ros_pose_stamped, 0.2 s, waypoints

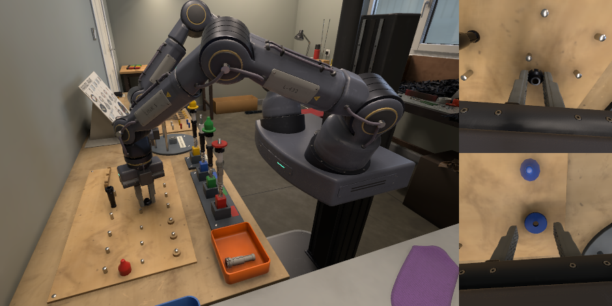R 544 -242 803, 0 0 -100, 0 -100 0, 52. L 568 -17 785, 0 0 -100, -97 -25 0, 21. Base. Camera 531 612 1230, -29 -84 -45, -94 33 0
right_pose: {position: {x: 0.5438, y: -0.2421, z: 0.8032}, orientation: {x: -1.000, y: 0.002, z: 0.001, w: 0.002}}
right_gripper: {position: 0.0518}
left_pose: {position: {x: 0.5677, y: -0.0166, z: 0.7850}, orientation: {x: 0.792, y: -0.611, z: -0.001, w: 0.000}}
left_gripper: {position: 0.0214}
base: {forward: 0.0000, left: 0.0000, turn_left: 0.000}

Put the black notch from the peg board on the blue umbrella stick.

right_pose: {position: {x: 0.5437, y: -0.2421, z: 0.8033}, orientation: {x: -1.000, y: 0.001, z: 0.000, w: 0.001}}
left_pose: {position: {x: 0.5610, y: -0.0190, z: 0.8335}, orientation: {x: 0.821, y: -0.571, z: -0.002, w: 0.000}}
left_gripper: {position: 0.0187}
base: {forward: 0.0008, left: -0.0001, turn_left: 0.000}
